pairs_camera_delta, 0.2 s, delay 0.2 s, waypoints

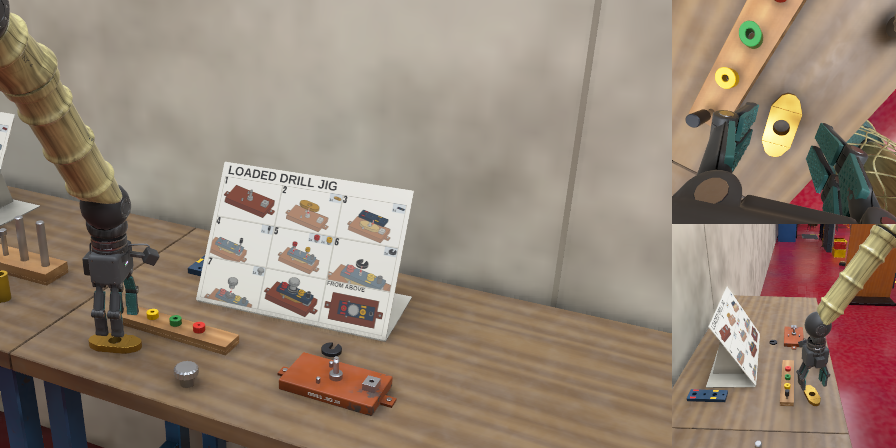R -413 177 1557, -2 91 41, -11 41 -91, 70. Base. Camera 875, 2 -91 -41

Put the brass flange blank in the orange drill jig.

position x=+1 y=+8 z=+4 rotation rx=+0.0 ry=+0.7 rz=+0.2 | base forward=+0 left=+0 turn_left=+0.1
